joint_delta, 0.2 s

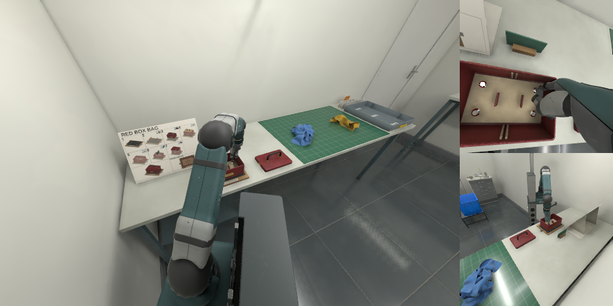R joints 97 42 78 59 -2, 9 -546 94, 5 59 -81, -7 -80 -59, 0, tips 33 78 95, 28 110 122, 5 41 64. Torso joints 563. Base. Head -83 41. Camera -50 90 723, 9 -75 -66, -99 -12 0

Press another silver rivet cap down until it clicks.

R500506492509500500t501500500i501505498m500500500 B500500500
